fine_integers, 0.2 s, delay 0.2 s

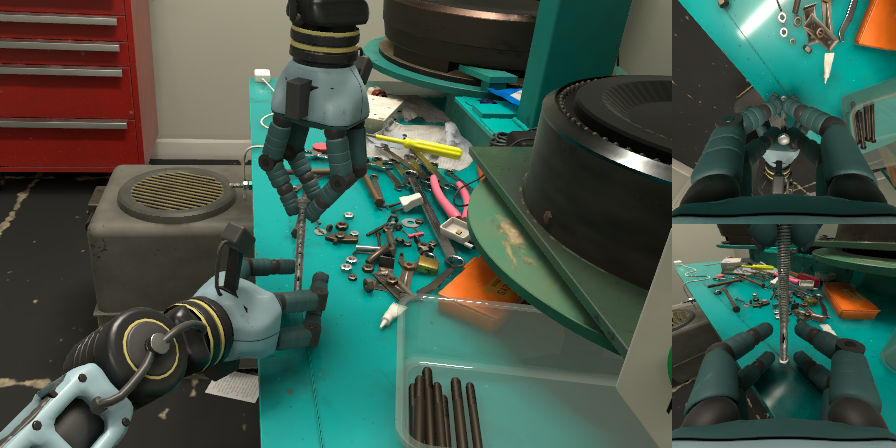R 347 211 35, 64 74 -22, 76 -65 0, 21, tips 19 -19 131, 19 19 131, -19 19 131, -19 -18 131. L 359 226 132, -2 -2 -100, 81 -59 -1, 0, tips 19 5 131, 19 -8 131, -19 -11 131, -19 10 131. Camera 293 -324 398, 14 87 -47, 99 -13 6
34670,21074,3453,-19282,-8839,-15385,2137,1853,-1880,13118,1857,1876,13084,-1857,1869,13069,-1857,-1843,13076,35863,22635,13189,27957,14215,-438,0,1855,502,13059,1857,-819,13058,-1857,-1058,13125,-1857,1037,13102

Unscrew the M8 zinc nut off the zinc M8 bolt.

34702,21062,3517,-18616,-9596,-14832,2152,1853,-1886,13115,1857,1887,13078,-1857,1879,13064,-1857,-1852,13071,36603,20860,13225,31404,-2558,-380,38,1855,387,12955,1857,-498,12956,-1857,-440,12946,-1857,474,12890
